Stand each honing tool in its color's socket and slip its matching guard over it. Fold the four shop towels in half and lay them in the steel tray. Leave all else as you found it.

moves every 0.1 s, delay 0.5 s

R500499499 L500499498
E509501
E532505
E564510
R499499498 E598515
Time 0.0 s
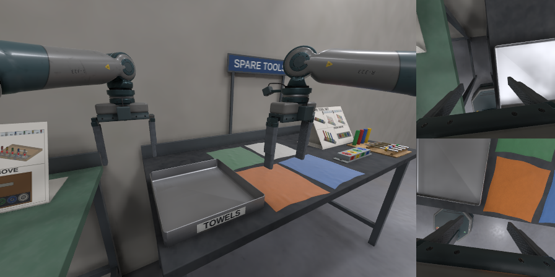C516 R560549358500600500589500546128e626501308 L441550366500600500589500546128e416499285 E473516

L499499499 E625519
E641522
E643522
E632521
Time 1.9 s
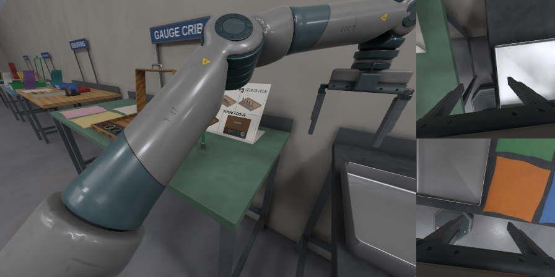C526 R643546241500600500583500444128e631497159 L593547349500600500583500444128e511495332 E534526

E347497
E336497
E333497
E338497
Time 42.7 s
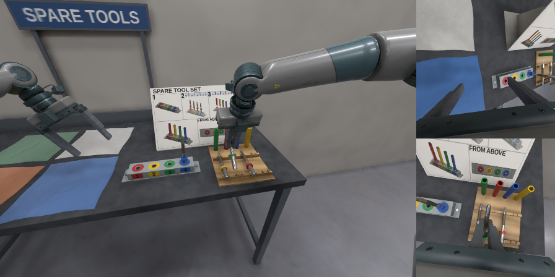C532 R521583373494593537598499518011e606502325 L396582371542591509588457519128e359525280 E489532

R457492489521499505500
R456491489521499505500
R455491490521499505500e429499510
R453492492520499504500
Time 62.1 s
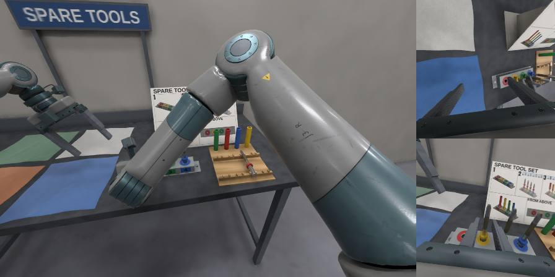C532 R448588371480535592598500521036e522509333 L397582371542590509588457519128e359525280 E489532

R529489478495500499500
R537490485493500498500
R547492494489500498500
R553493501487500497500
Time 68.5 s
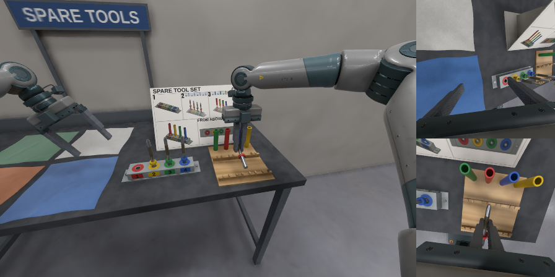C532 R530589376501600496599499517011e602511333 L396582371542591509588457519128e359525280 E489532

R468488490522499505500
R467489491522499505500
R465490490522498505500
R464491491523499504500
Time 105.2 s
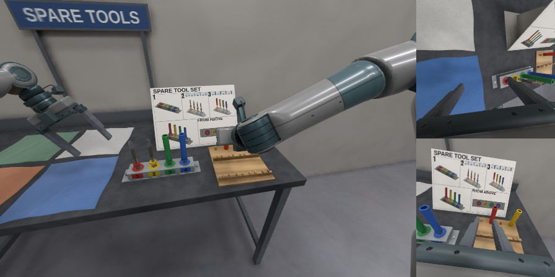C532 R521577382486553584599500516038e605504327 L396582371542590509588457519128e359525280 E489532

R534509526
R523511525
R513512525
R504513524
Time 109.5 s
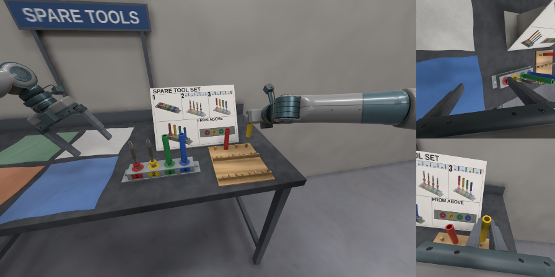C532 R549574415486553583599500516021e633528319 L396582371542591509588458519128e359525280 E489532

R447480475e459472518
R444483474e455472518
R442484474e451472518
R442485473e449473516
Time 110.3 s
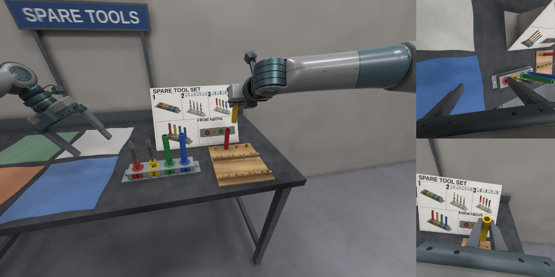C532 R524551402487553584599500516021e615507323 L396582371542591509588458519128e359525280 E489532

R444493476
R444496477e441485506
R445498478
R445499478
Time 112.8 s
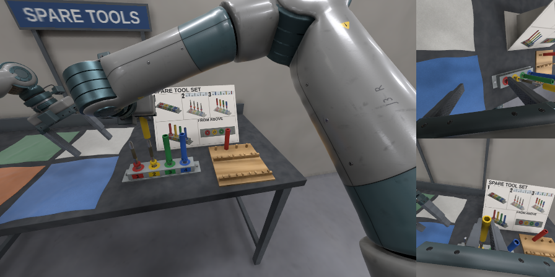C532 R448552372486553583599500516021e539492328 L397582371542590509588457519128e359525280 E489532

R502507499
R501507499
R501507499
R501506499
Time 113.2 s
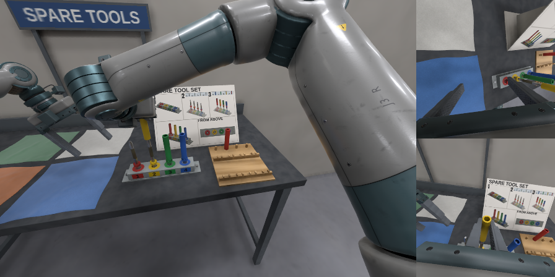C532 R448554372486553583599500516021e538493328 L397582371542590509588457519128e359525280 E489532

R502506499
R502506499
R501506499
R501506499
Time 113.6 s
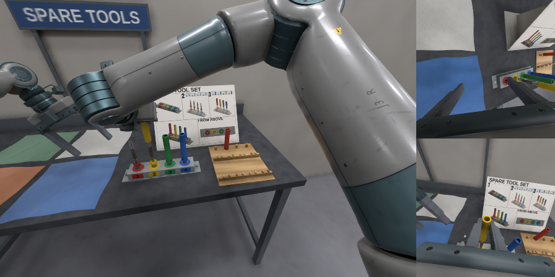C532 R448556372486553584599500516021e538493329 L397582371542590509588457519128e359525280 E489532

R501506499
R501507499
R501507499
R501507499
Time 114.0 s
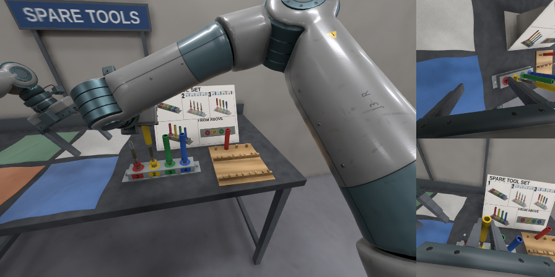C532 R449559372486553583599500516021e537495329 L397582371542590509588457519128e359525280 E489532

R502506499
R502506499
R502506499
R501506499
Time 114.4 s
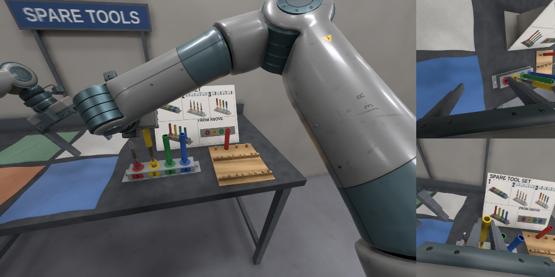C532 R448561372486553584599500516021e537496330 L397582371542590509588457519128e359525280 E489532

R501506499
R501506499
R501507499
R501507499
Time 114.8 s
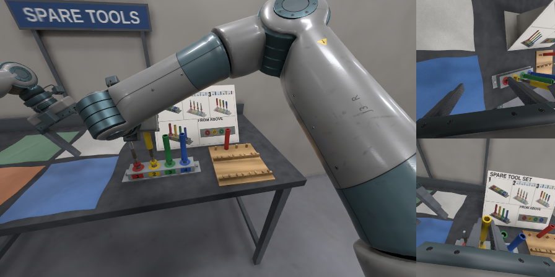C532 R449563372486553583599500516021e536497331 L397582371542590509588457519128e359525280 E489532

R501507499
R501506499
R501506499
R502506499
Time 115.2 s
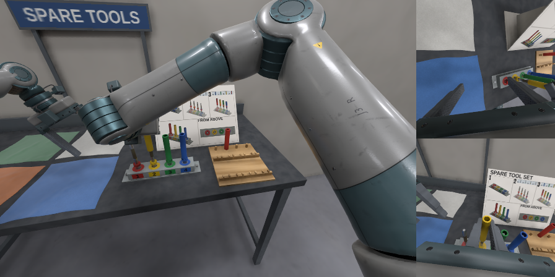C532 R448566372486553584599500516021e536498331 L397582371542590509588457519128e359525280 E489532

R502507499
R502507499
R501506499
R501506499
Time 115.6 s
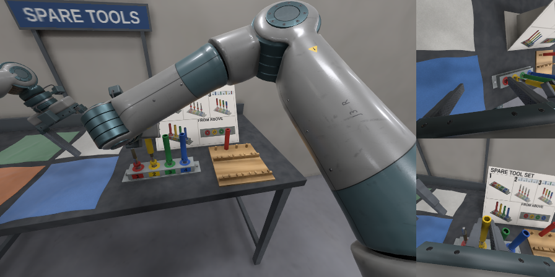C532 R448568372486553583599500516021e535500332 L397582371542590509588457519128e359525280 E489532

R501506499
R501506499
R501506499
R501506499
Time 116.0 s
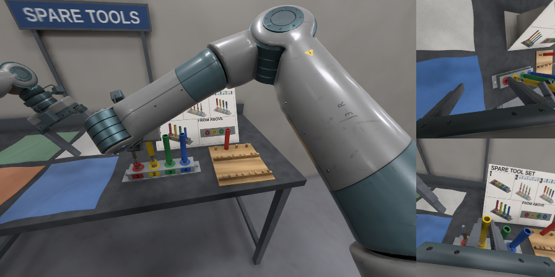C532 R449571372486553584599500516021e534501333 L397582371542590509588457519128e359525280 E489532

R502507499
R502507500
R502507500
R501506499
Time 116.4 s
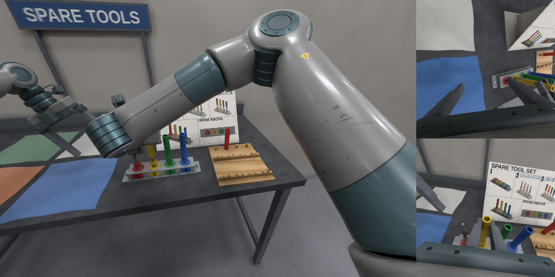C532 R448573372486553584599500516021e533502333 L397582371542590509588457519128e359525280 E489532

R501506499
R501506499
R501506499
R501504499
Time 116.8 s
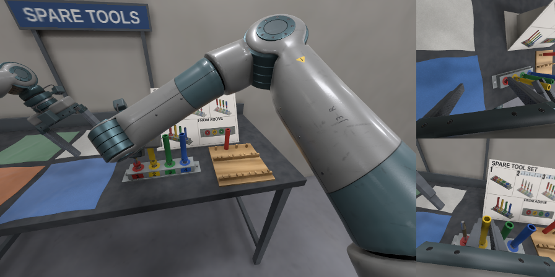C532 R449576372486553584599500516021e533504334 L397582371542590509588457519128e359525280 E489532

hold
hold
hold
R501500499500500500510
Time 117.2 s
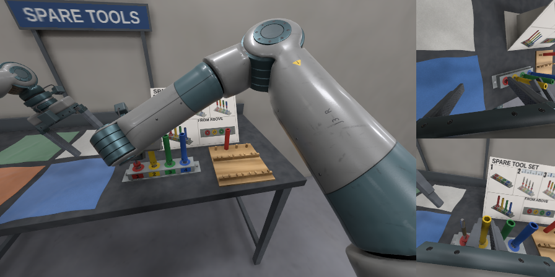C532 R448578372486553584599500516021e532505335 L397582371542590509588457519128e359525280 E489532

R501499499500500500517
hold
hold
hold
hold
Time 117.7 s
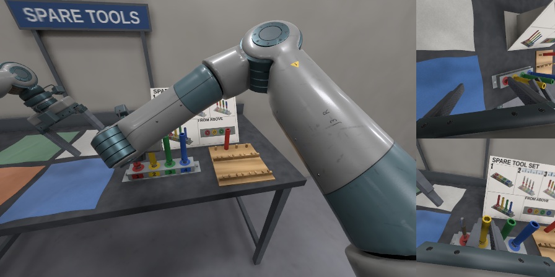C532 R448579372486553584599500516021e532506335 L397582371542590509588457519128e359525280 E489532

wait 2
R502497496
R503495493
R504490486
R505486480
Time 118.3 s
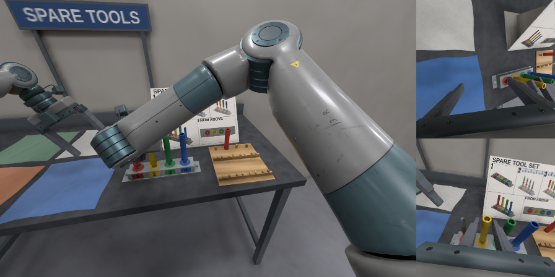C532 R448579372486553584599500516038e532506335 L397582371542590509588457519128e359525280 E489532

R509483475
R514482473
R523484478
R532488484
R543493494
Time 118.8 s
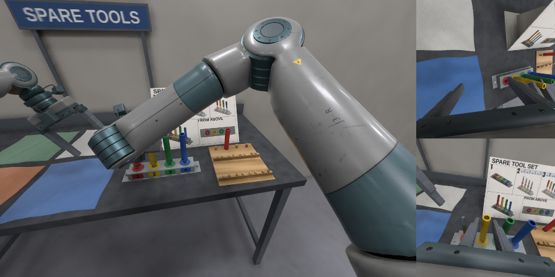C532 R449577369486553584599500516038e532505334 L397582371542590509588457519128e359525280 E489532

R552498502e544493504
R558501509
R561503512
R562504513
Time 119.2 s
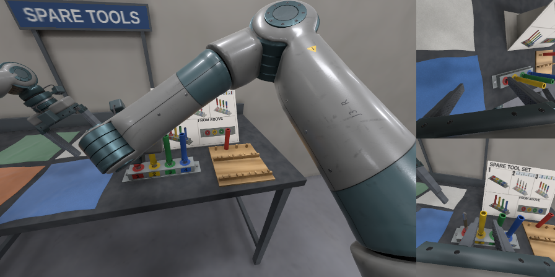C532 R454572362486553584599500516038e534499332 L397582371542590509588457519128e359525280 E489532

R562505514
R561505516
R559506519e565511500
R556507524e564514497
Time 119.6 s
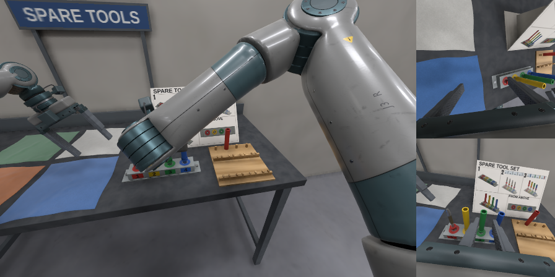C532 R470571363486553584599500516038e548496333 L397582371542590509588457519128e359525280 E489532

R554508529e562518495
R551510533e562522495
R549511537e560525493
R547511538e555526492
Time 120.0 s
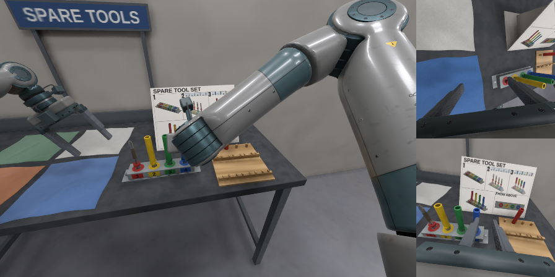C532 R490573368486553584599500516038e569498335 L397582371542590509588457519128e359525280 E489532

R544511539e550526491
R538511537e540523492
R531512534
R521513531
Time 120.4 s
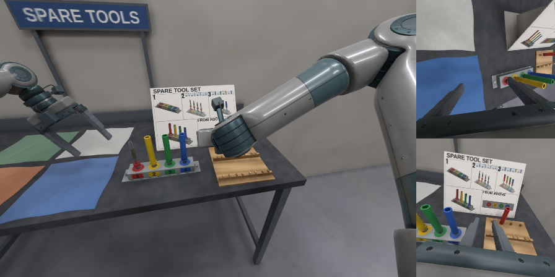C532 R507576378486553584599500516038e590503333 L396582371542590509588457519128e359525280 E489532

R512513528
R505514526
R500514524e497520511
R498514523e497524512
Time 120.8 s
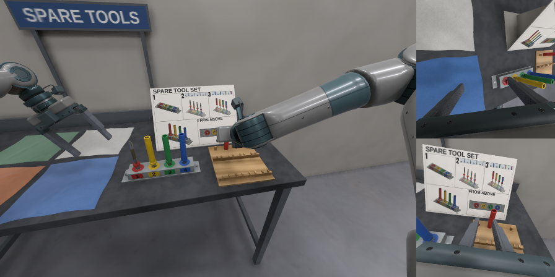C532 R521581391486553583599500516038e607511330 L396582371542591509588457519128e359525280 E489532

R497513522e496524512
R497512520
R497510516
R498507512
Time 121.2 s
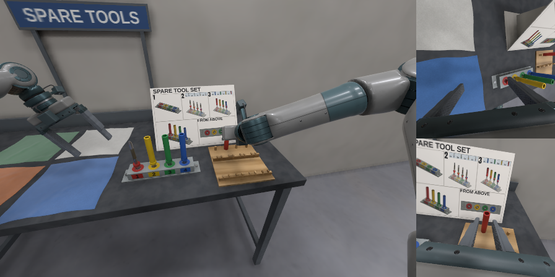C532 R525585401486553583599500516038e612517330 L396582371542591509588458519128e359525280 E489532

R499504507
R500502504
hold
hold
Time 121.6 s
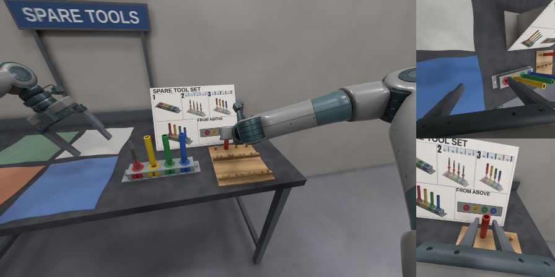C532 R524590408487553583599500516038e611523334 L396582371542591509588458519128e359525280 E489532

R501499499
hold
hold
R500499499500500500492
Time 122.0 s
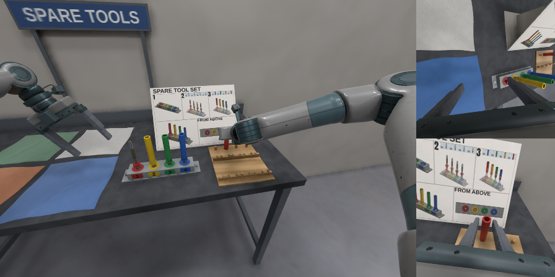C532 R523592411486553584599500516038e610525335 L396582371542591509588458519128e359525280 E489532

hold
R500499499
hold
R501499499500500500492
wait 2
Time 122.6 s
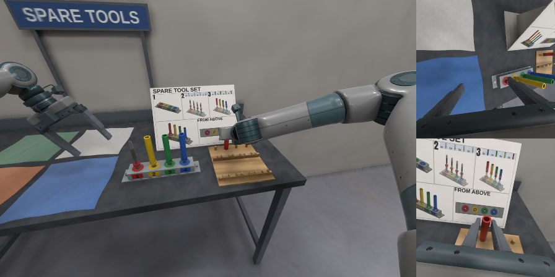C532 R523592411486553584599500516030e610525335 L396582371542591509588457519128e359525280 E489532

hold
R501499499500500500490
R501499499500500500490
R500499499500500500490
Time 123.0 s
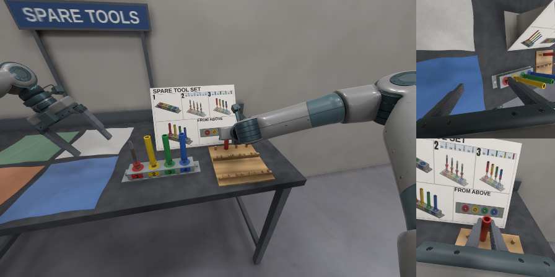C532 R523592411486553584599500516022e610525335 L396582371542591509588457519128e359525280 E489532

hold
hold
hold
R501499499
hold
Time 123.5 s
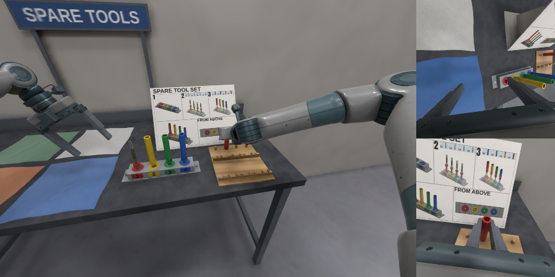C532 R523592411486553583599500516021e610525335 L396582371542591509588458519128e359525280 E489532

hold
R501496499
R501493499
R500488499
R500482499
R500474499
R501467498
R501460497e500478490
R501454497e501473487
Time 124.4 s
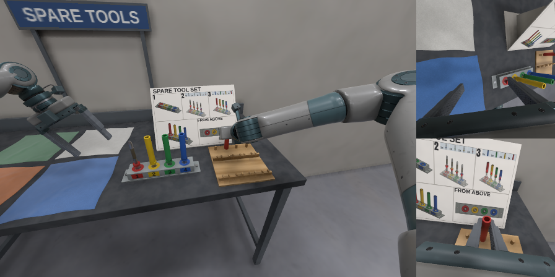C532 R524591411486554583599500516021e610525335 L396582371542591509588457519128e359525280 E489532

R499449495e499471486
R496447492e497471486
R490449487e492472489
R483453483e486472492
